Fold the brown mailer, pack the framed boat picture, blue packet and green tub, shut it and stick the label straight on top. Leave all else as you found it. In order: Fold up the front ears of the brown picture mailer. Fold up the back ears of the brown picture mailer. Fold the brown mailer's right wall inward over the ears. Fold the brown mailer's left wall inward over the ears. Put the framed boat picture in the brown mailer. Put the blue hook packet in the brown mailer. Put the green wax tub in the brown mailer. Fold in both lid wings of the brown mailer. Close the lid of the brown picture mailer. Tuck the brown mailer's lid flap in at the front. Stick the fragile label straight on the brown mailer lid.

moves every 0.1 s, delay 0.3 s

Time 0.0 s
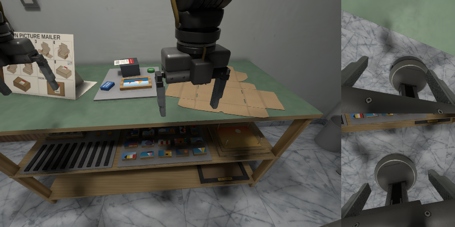C540 R509549316500600500598500522110e571467287 L400552342500600500598500522110e398485278 E487540

hold
R500499500 L500499500
R500496500e500496500 L500496500e500496500
R500492500e500492500 L500492500e500492500
R500487500e500487500 L500487500e499487500
R500483499e500483500 L500483499e499483500
R500479500e500479500 L500479500e500479500
R500475500e500477499 L500475500e501476500
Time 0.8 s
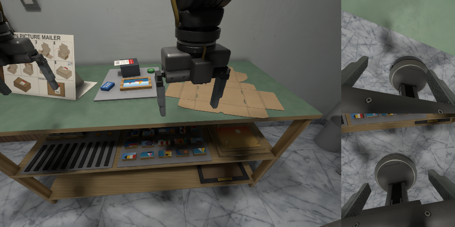C540 R509549316500600500598500521110e571466287 L400552342500600500598500522110e398484277 E487540

R500472500e500475498 L500472500e504475500
R500471500e500475497 L500471500e504474500
R500475499e500476499 L500474500e502476500
R500477500e500477500 L500476500e500477500
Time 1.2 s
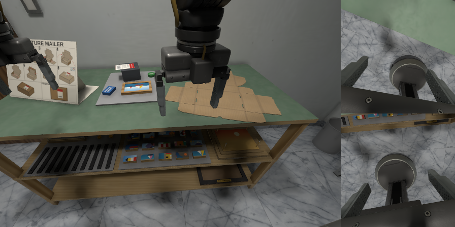C540 R509549316500600500598500521110e571466287 L400552342500600500598500522110e398484277 E487540

R500478500e500477501 L500478500e499477500
R500477500e500477500 L500478500e499477500
R500476500e500476500 L500476500e500476500
R501475499e500476500 L501475499e501476500
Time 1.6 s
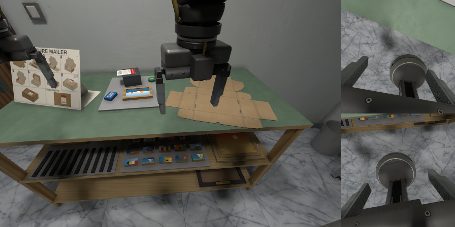C540 R509548316500600500598500521110e571466286 L400550342500600500598500522110e399484278 E487540

R501476500e500477500 L501476499e500476500
R500478500e500477501 L500478500e499478500
R500477500e500477500 L500477500e500477500
R500477500e500477500 L500477500e500477500
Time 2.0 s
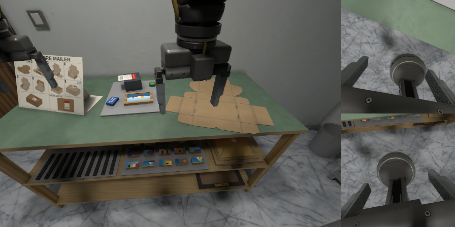C540 R509548316500600500598500521110e571466286 L400550342500600500598500522110e399484277 E487540

R500477500e500477500 L500477500e500477500
R500476500e500476500 L500476500e500477500
R500477500e500476500 L500476500e500476500
R500478500e500477501 L500477500e499477500
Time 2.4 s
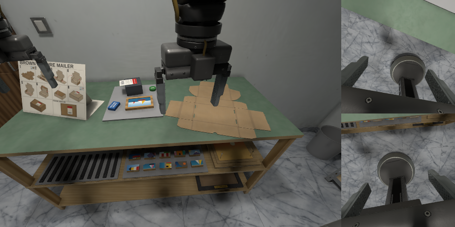C540 R509548316500600500598500521110e571465286 L400550342500600500598500522110e399483277 E487540

R500477500e500477500 L500477500e500477500
R500477500e500477500 L500478500e500477500
R500476500e500476499 L500476500e500476500
R500476499e500477500 L500476499e500477500
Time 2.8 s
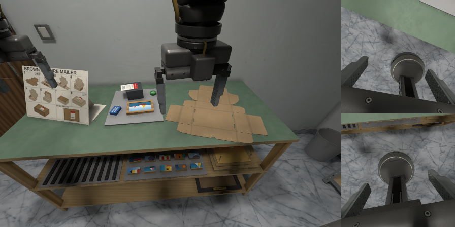C540 R509548316500600500598500521110e571465286 L400550342500600500598500522110e399483278 E487540

R500477499e500478501 L500477500e499478500
R500477500e500477501 L500478500e500477500
R500477500e500476500 L500477500e500476500
R500476500e500476499 L500476500e501476500
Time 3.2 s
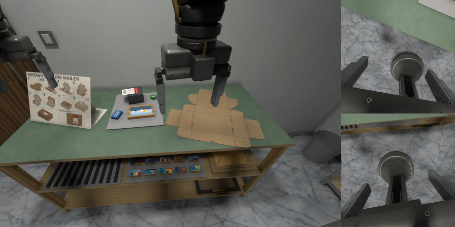C540 R509548316500600500598500521110e571466286 L400550342500600500598500522110e399484278 E487540

R500477500e500477500 L500477500e499477500
R500477500e500477501 L500477500e499477500
R500477500e500477500 L500476500e500477500
R500477500e500477500 L500476500e501477500
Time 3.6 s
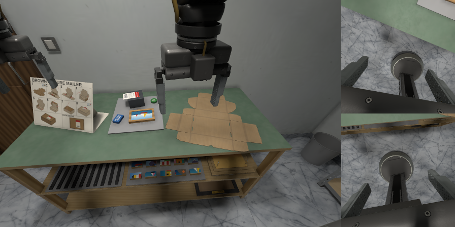C540 R509548316500600500598500521110e571466286 L400551342500600500598500522110e399484277 E487540

R501478500e500477500 L501477500e500477500
R501480499e500478502 L501481499e497478500
R500484499e500479504 L500484499e495480500
R500488500e500485503 L499489500e496486500
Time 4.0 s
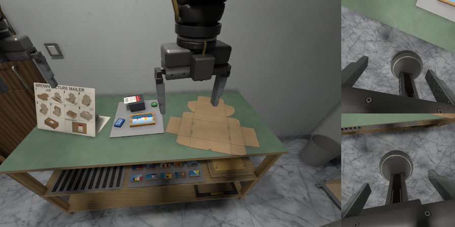C540 R509548316500600500598500521110e571465286 L400550342500600500598500522110e399483277 E487540

R499493501e500492501 L499493501e498492500
L500497500
R500499500
hold
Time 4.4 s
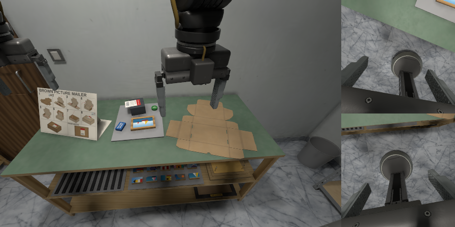C540 R509550316500600500598500522110e571467287 L400553342500600500598500522110e398485278 E487540

hold
hold
hold
hold
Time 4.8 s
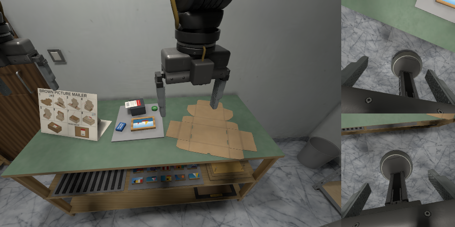C540 R509550316500600500598500521110e571467287 L400552342500600500598500522110e398485277 E487540

R500500500500502500500
R499501501500504501500
R499502501499506501500
R498503502499507501500
R498504502499510501500
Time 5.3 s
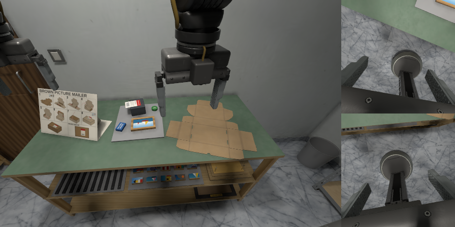C540 R509550316500600500598500521110e571467287 L400552342500600500598500522110e398485277 E487540

R497505503498512502500
R497506503498515502500 L500500500
R496506504497517503500
R496507504497519503500
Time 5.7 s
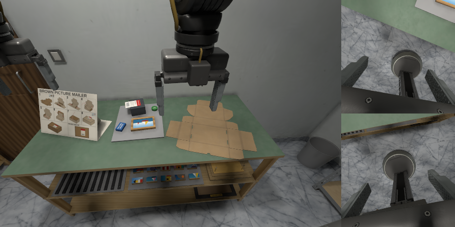C540 R508551317498600499600502509110e571468291 L400552342500600500598500522110e398485277 E487540

R496508505497521503500e506511519
R496510505496524502500e506513521
R495510505495526502500e506514522
R495511506494527503500
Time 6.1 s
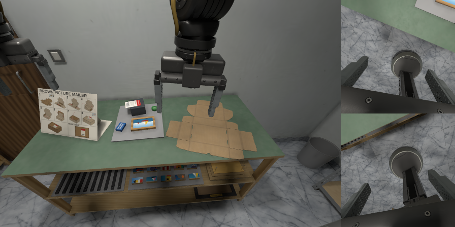C540 R507554318494600496599505486110e573471296 L400552342500600500598500522110e398485277 E487540

R495511506494529503500
R495513506493532502500
R495513507492534502500e508520523
R495514508491536502500e509523525
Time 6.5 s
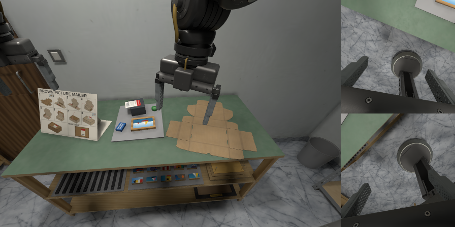C540 R505558320489599492588506452110e576477305 L400552342500600500598500522110e398485277 E487540

R495514508490536501500e510524524
R496515508489538501500e510524523
R496516508488540500500e511526523
R497516509487541500500e511527522
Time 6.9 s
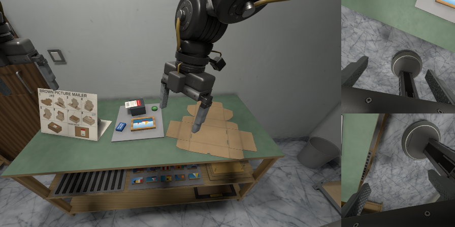C540 R503563323482598488557501418110e579485314 L400552342500600500598500522110e398485278 E487540

R498517509486542499500e511529521
R498518510485544499500e513530520
R499519510484545498500e513531519
R500520510482546497500e513532517
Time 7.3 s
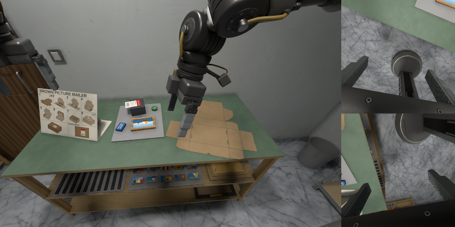C540 R502568326475596484514488402110e582493320 L400552342500600500598500522110e398485277 E487540

R501520510481546497500e513534516
R502520510481546496500e514534514
R503521511480547496500e514535513
R505522510479546495500e514534511
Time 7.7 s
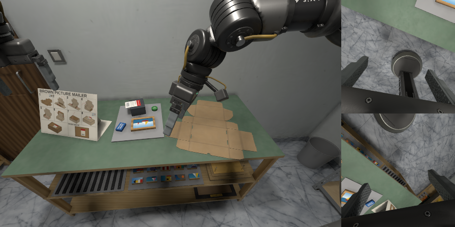C540 R501577330466592481451465420110e588508329 L400552342500600500598500522110e398485277 E487540

R506523510478546495500e514532508
R507523510478546494500e514534507
R508524510478547493500e514535506
R509524510477546493500
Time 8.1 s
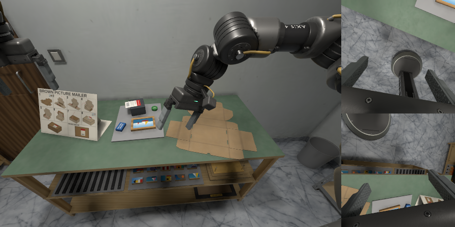C540 R503585334459589480415455475110e594521333 L400552342500600500598500522110e398485277 E487540

R510525510477546493500
R512526509477545493500e515532500
R513525508478543493500e515532499
R514525507478542493500e515530497
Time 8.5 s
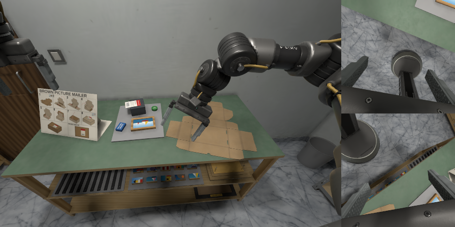C540 R505593338454587480414462534110e598531335 L400552342500600500598500522110e398485277 E487540

R514525506478542493500e515528496
R515525505478541493500e515528495
R516525504478540493500e515525494
R516524504480538493500e513523493
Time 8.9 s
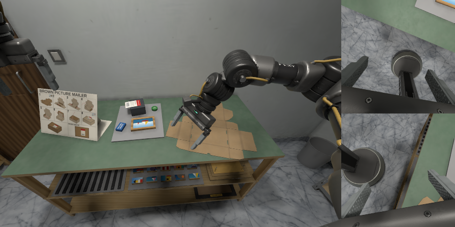C540 R511604342450585482454491588110e605545334 L400552342500600500598500522110e398485277 E487540

R517523504481536493500e513520493
R517522503481535493500e511520494
R517521502482533493500e511517492
R516520501483532494500e511516492
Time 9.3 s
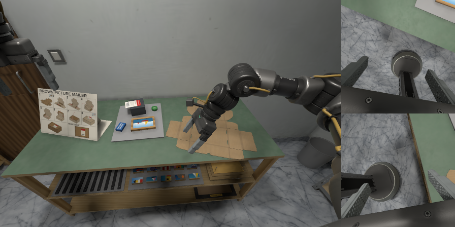C540 R517614343449585485506521598110e610555331 L400552342500600500598500522110e398485277 E487540

R516519501485530494500e510517492
R516518500486528494500
R515517500487525495500
R514515499489523495500
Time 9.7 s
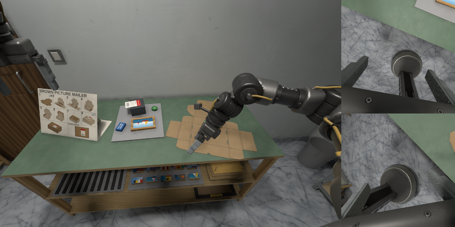C540 R523621344450586486544538581110e613559329 L400552342500600500598500522110e398485277 E487540

R513513500490521496500
R511512499491519496500e506510494
R510511499492516497500e504511495
R509509499493514497500
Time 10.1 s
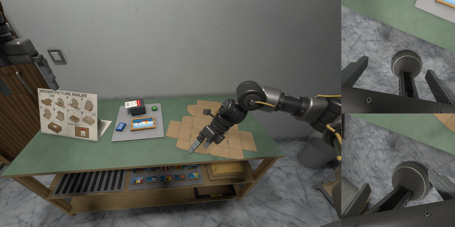C540 R529628344452587489573547550110e618565325 L400552342500600500598500522110e398485277 E487540

R508507499495511497500
R506506499496509498500
R504504499497506499500
R502502500498504499500
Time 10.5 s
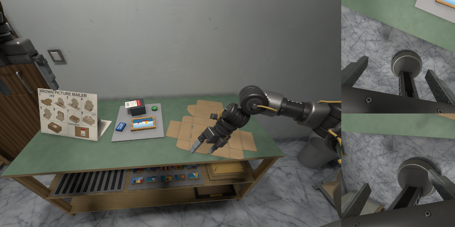C540 R533632344453588490583548528110e620568323 L400552342500600500598500522110e398485277 E487540

R501501500
hold
R500500500500500500500
hold
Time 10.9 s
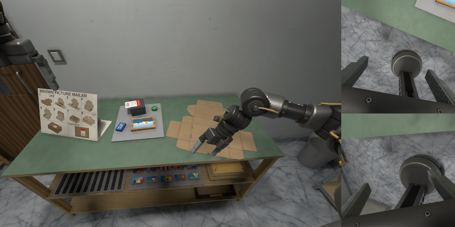C540 R534634344454588490586547519110e620569323 L400552342500600500598500522110e398485278 E487540

hold
R500500499500500500483 L505525493501500496483
R500500499500500500466 L511549486502500492466
L512566480503500489500e434538486
R497498500500500500464 L511565480503500488460
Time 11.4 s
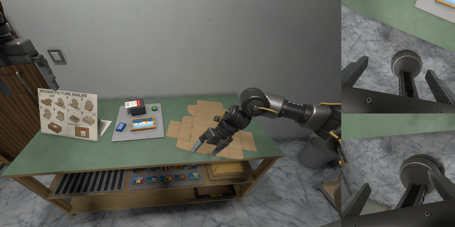C540 R534634344454588490586547519110e620569322 L400554342501600500598499522110e395486277 E487540

L514566479503500488465e445551492
R501500500500500500475 L517565480503500488462
L516564481503500488500
R501501500500500500480 L515565481503500488474
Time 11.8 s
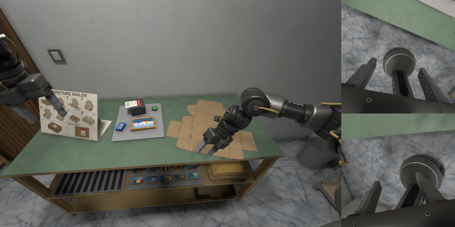C540 R535633344454588490586547519060e621569323 L406580334515599503596484522065e373501273 E487540

L514565480503500488500e472549492
R499499500500500500482 L514565480502500488482e476547492
L514564480502500489500e480548493
R500500500500500500489 L514563481503500489489e482549492
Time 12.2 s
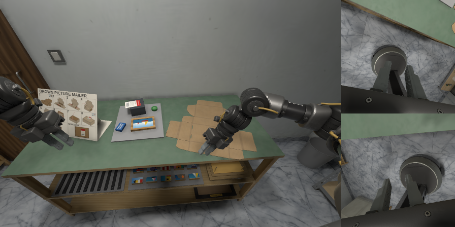C540 R535634343454588490586547519025e620569322 L410602328528596507594471521025e360517271 E487540

L511552484503500491500e488541493
R500500499 L508540487502500493500e490531493
L504522493501500496500e496518497
hold
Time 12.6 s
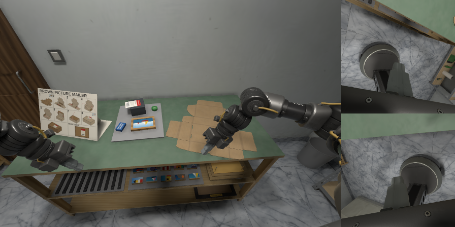C540 R534634344454588490586547519000e620569322 L416626320541591509588458520000e352535269 E487540

hold
hold
hold
E509504
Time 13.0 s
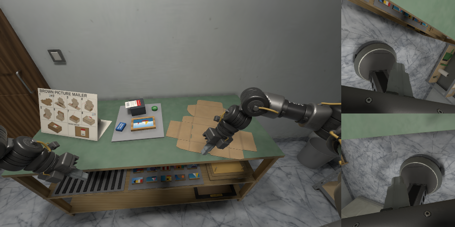C540 R534633343454588490586547519000e620569323 L417634318546588510586453519000e350543268 E487540

E532513
E563527
E590537
E598541
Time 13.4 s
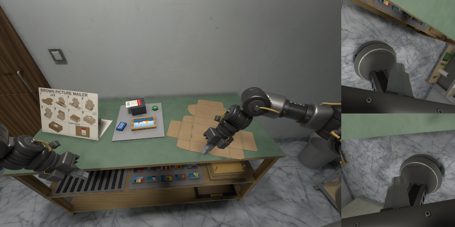C541 R538633342454588491587547516000e623568319 L420633321546588509587453516000e351543273 E489541

E583535
E553522
hold
hold
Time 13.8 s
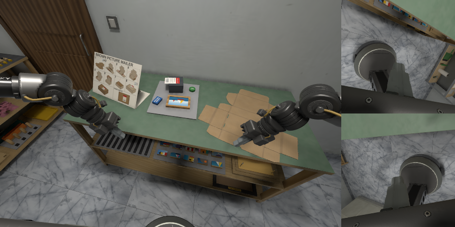C550 R575631323454588509587547484000e646566270 L457631345546588492587453484000e376540324 E510550

hold
hold
hold
hold
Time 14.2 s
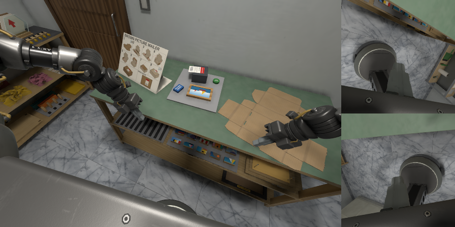C552 R583630315455588513585547476000e648565257 L467630348545588487585453476000e385540336 E515552

B500500498
B500500490
B500500477
R502500499 L502500499 B500500461
B500500448
L503499499500501500500 B500500437
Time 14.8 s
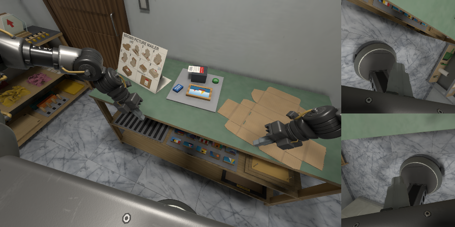C552 R583630315455588513585547476000e649565256 L468630348545588487585453476000e385540335 E515552

L502499500 B500500429
B500500424
R500500499500501500500 B500500421
B500500422
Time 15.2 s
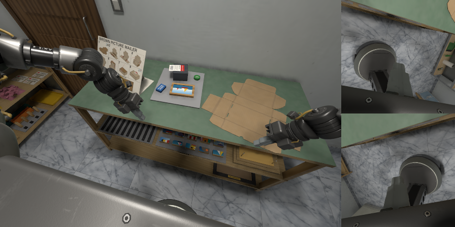C552 R583630315455588513585547476000e648565256 L468630348545588487585453476000e385540336 E515552

B500500428
B500500435
R499499500 B500500447
B500500459
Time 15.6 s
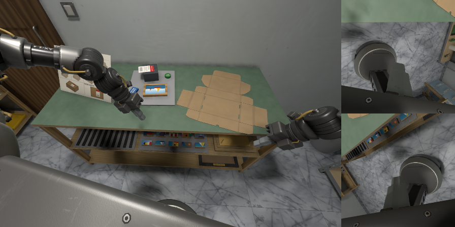C552 R583630315455588513585547475000e649565256 L468630348545588487585453476000e385540336 E515552

L498500500 B500500474
R498500501500499500500 L498500500 B501500488
L497500500 B507500498
B517500501
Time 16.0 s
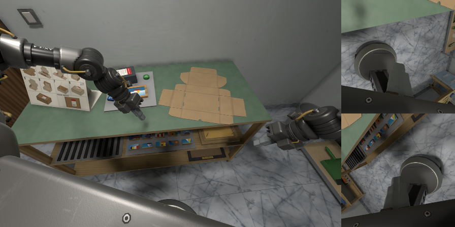C552 R583630315455588513585547475000e648565258 L468630348545588487585453476000e384540335 E515552

B531500501
B543500500
B554500500
B561500500
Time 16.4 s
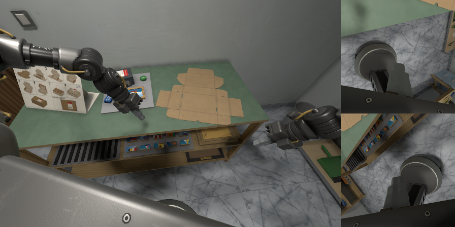C552 R583630316455588513585547476000e649565258 L468630349545588487585453475000e385540337 E515552

B566500500
B568500500
L500500500 B566500500
B563500500
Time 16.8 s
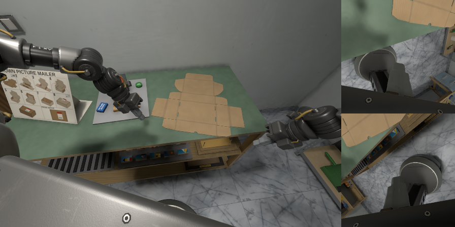C552 R583630315455588513585547476000e648565256 L467630348545588487585453476000e384540336 E515552

R500499499 B557500500
B547500500
B536500499
B523500499
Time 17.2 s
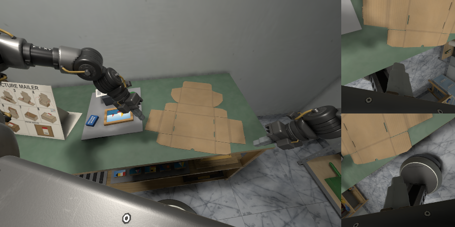C552 R583630315455588513585547476000e648565253 L467630348545588487585453476000e384540332 E515552

B511500500
hold
hold
hold
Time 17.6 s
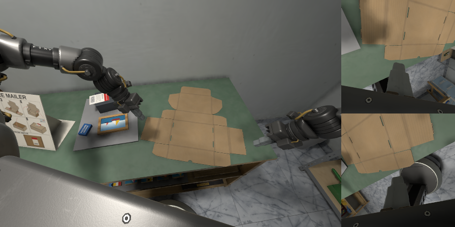C552 R583630315455588512585547476000e648565255 L467630348545588487585453476000e384540335 E515552

hold
hold
R499513500502489496500 L501513496503509503500
R498524498504478492500 L502524491507519506500e518513513
